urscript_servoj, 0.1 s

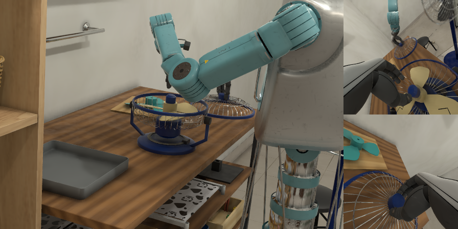R joints 63 87 -96 120 -153 69 -66, 358 -489 99, -1 0 -100, 56 -83 0, 34, tips 15 20 124, 22 69 126, 4 70 125. L joints 58 5 -49 88 65 -85 -30, 448 -62 217, 0 0 -100, 1 100 0, 40, tips 15 -19 124, 21 -74 125, 4 -75 126. Torso joints 339. Base. Camera -67 1688 642, 27 -92 -28, -95 -30 9
servoj([1.0976, 1.5108, -1.6700, 2.0944, -2.6745, 1.2014, -1.1512]) # right
rq_move(164) # right
set_thumb([0.015, 0.020, 0.124]) # right
set_index([0.022, 0.069, 0.126]) # right
set_middle([0.004, 0.070, 0.125]) # right
servoj([1.0103, 0.0959, -0.8623, 1.5332, 1.1311, -1.4812, -0.5165]) # left
rq_move(149) # left
set_thumb([0.015, -0.019, 0.124]) # left
set_index([0.021, -0.074, 0.125]) # left
set_middle([0.004, -0.075, 0.126]) # left
set_torso([0.339])
set_base([0.000, 0.000, 0.0000])

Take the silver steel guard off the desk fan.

servoj([1.0497, 1.4583, -1.6944, 2.0344, -2.7308, 1.1671, -1.0910]) # right
rq_move(205) # right
set_thumb([0.017, 0.050, 0.116]) # right
set_index([0.020, 0.048, 0.119]) # right
set_middle([0.005, 0.059, 0.122]) # right
servoj([1.0092, 0.0968, -0.8615, 1.5341, 1.1309, -1.4808, -0.5157]) # left
rq_move(148) # left
